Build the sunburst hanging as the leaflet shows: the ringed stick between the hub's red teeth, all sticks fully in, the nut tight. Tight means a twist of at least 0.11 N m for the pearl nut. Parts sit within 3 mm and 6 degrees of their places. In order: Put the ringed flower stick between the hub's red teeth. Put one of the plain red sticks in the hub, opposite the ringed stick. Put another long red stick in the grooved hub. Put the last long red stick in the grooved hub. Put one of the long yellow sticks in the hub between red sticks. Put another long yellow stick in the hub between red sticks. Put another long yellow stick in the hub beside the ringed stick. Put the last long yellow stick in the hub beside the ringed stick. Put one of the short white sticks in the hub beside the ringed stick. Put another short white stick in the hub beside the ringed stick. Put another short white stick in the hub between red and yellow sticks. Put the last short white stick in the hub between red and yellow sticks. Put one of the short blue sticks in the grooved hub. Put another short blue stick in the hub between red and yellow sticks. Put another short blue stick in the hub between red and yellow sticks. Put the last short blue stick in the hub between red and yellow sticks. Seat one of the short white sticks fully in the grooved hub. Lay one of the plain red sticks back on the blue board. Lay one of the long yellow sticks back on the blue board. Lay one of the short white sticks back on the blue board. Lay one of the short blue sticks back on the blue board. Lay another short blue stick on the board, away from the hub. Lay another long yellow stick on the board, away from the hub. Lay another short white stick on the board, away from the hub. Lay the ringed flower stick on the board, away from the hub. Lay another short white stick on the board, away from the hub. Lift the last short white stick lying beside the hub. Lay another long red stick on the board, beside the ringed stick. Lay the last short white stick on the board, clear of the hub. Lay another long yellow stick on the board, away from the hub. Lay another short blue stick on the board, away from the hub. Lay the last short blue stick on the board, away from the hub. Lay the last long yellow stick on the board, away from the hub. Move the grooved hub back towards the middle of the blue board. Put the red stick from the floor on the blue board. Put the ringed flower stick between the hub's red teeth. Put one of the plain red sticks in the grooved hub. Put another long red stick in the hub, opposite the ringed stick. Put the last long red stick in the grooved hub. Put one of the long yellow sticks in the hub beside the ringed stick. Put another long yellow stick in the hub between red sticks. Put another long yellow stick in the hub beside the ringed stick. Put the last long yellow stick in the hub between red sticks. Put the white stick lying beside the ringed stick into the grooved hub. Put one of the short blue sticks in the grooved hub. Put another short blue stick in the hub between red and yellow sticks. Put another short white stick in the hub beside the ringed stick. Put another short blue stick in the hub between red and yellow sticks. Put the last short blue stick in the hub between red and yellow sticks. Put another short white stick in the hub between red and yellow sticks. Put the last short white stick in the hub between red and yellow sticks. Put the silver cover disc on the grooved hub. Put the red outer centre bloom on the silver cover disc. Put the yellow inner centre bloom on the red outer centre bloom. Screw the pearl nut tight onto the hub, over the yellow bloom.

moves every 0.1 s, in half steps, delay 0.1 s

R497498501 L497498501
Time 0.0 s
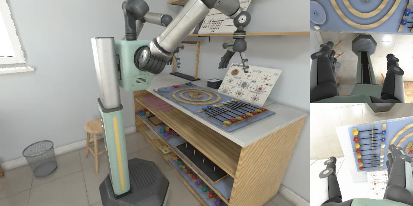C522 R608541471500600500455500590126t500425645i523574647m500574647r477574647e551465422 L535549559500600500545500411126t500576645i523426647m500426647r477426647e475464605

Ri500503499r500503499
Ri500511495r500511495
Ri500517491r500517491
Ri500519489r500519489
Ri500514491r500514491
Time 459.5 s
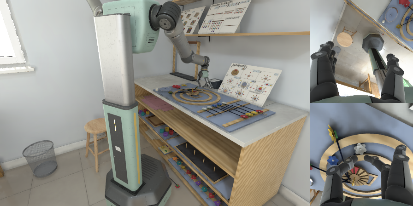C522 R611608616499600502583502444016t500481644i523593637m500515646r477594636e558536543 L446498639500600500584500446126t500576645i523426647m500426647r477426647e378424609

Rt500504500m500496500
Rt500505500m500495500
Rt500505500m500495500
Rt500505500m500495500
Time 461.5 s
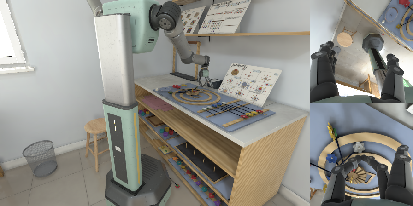C522 R611608616498600501583502444000t500492645i523592638m500506647r477596635e558535543 L446498639500600500584500446126t500576645i523426647m500426647r477426647e378424609

hold
hold
hold
hold
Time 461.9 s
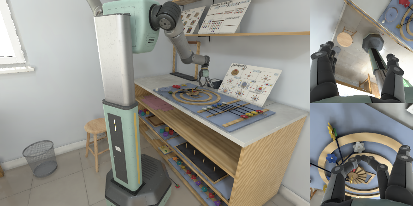C522 R611608616498600501583502444000t500491645i523594637m500506647r477596635e558535543 L446498639500600500584500446126t500576645i523426647m500426647r477426647e378424609

hold
Rm500496498
hold
hold
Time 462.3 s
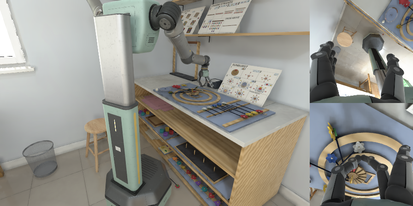C522 R611608616498600501583502444000t500491645i523594637m500506647r477596635e558535543 L446498639500600500584500446126t500576645i523426647m500426647r477426647e378424609

hold
hold
hold
hold
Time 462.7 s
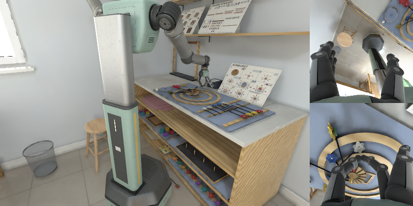C522 R611608616498600501583502444000t500491645i523594637m500506646r477596635e558535543 L446498639500600500584500446126t500576645i523426647m500426647r477426647e378424609

hold
hold
Rt500502499
hold
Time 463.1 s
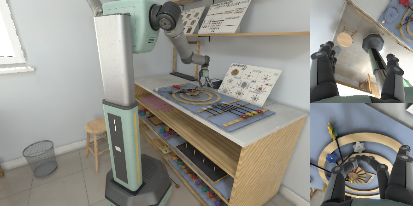C522 R611608616498600501583502444000t500491645i523594637m500506646r477596635e558535543 L446498639500600500584500446126t500576645i523426647m500426647r477426647e378424609

hold
hold
hold
hold
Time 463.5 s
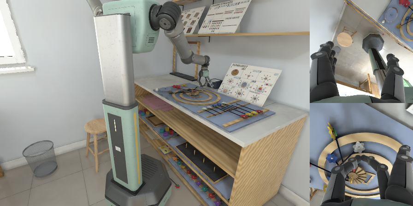C522 R611608616498600501583502444000t500491645i523594637m500506646r477596635e558535543 L446498639500600500584500446126t500576645i523426647m500426647r477426647e378424609

hold
hold
hold
Rm500497498
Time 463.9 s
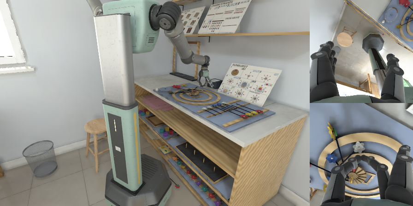C522 R611608616498600501583502444000t500491645i523594637m500506646r477596635e558535543 L446498639500600500584500446126t500576645i523426647m500426647r477426647e378424609

hold
hold
Rt500501499
hold
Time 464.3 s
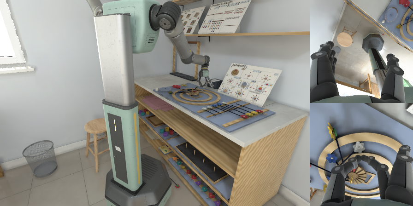C522 R611608616498600501583502444000t500491645i523594637m500506646r477596635e558535543 L446498639500600500584500446126t500576645i523426647m500426647r477426647e378424609

hold
hold
hold
Rt500502499
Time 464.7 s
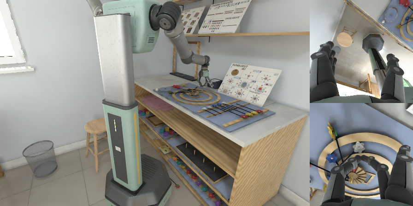C522 R611608616498600501583502444000t500491644i523594637m500506646r477596635e558535543 L446498639500600500584500446126t500576645i523426647m500426647r477426647e378424609

hold
Rm500496499
hold
hold
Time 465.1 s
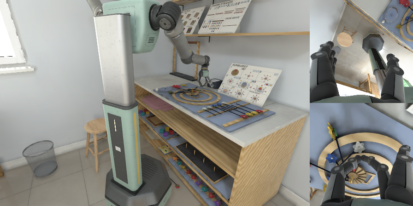C522 R611608616498600501583502444000t500491644i523594637m500506646r477596635e558535543 L446498639500600500584500446126t500576645i523426647m500426647r477426647e378424609

hold
hold
hold
hold
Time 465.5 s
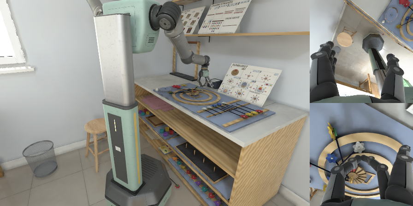C522 R611608616498600501583502444000t500491644i523594637m500506646r477596635e558535543 L446498639500600500584500446126t500576645i523426647m500426647r477426647e378424609

hold
hold
hold
hold
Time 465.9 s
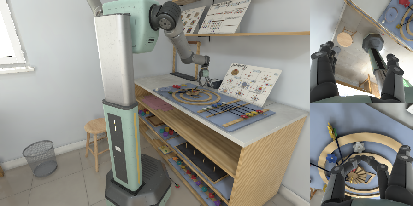C522 R611608616498600501583502444000t500491644i523594637m500506646r477596635e558535543 L446498639500600500584500446126t500576645i523426647m500426647r477426647e378424609

hold
hold
hold
hold
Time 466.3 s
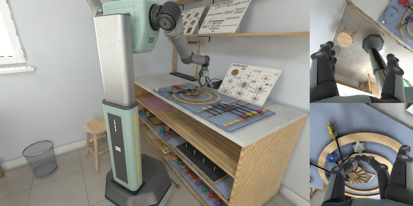C522 R611608616498600501583502444000t500491644i523594637m500506646r477596635e558535543 L446498639500600500584500446126t500576645i523426647m500426647r477426647e378424609

hold
R499500498t500499500i500504497m500499499
R499504498t500489501m500511501r500503498
R498508501501498502500t500478501i500507494m500523501r500504496
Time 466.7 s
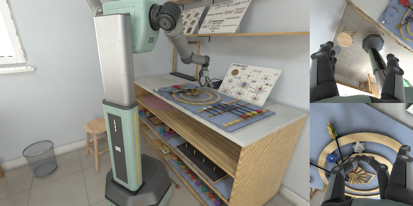C522 R611608616498600501583502444000t500490644i523595636m500506646r477596635e558535543 L446498639500600500584500446126t500576645i523426647m500426647r477426647e378424609

R499510503t500477500i500507494m500526500
R499514507503498501500i500504497m500519500r500504497
R499516507503496501500i500504496r500507493
R500514504502496504500t500496500m500503500
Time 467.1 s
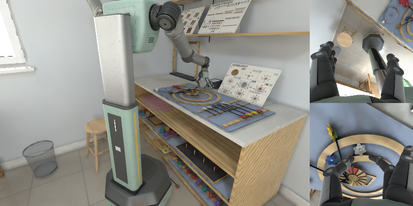C522 R611612618497600502584504446045t500468645i523601631m500531647r477598633e560531546 L446498639500600500584500446126t500576645i523426647m500426647r477426647e378424609

R499510503r500504496
R498506501r500504496
R497504499t500501500m500499500
Rt500501500r500504496
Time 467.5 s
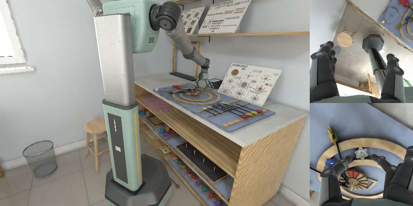C522 R611614619496600502585505447047t500467645i523602629m500532647r477599633e562527548 L447498639500600500584500446126t500576645i523426647m500426647r477426647e378424609

hold
hold
hold
Rr500504496
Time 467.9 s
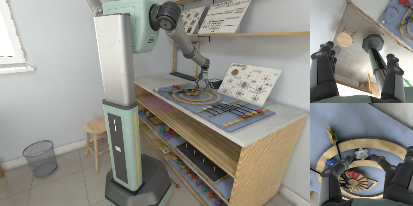C522 R611614619496600503585505447046t500467645i523602629m500531647r477598633e562527548 L446498639500600500584500446126t500576645i523426647m500426647r477426647e378424609

hold
hold
hold
Rr500504496
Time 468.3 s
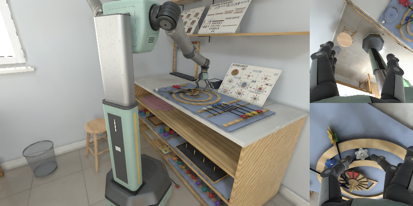C522 R611614619496600503585505447046t500467645i523602629m500531647r477598633e562527548 L446498639500600500584500446126t500576645i523426647m500426647r477426647e378424609

hold
hold
hold
Rr500504496
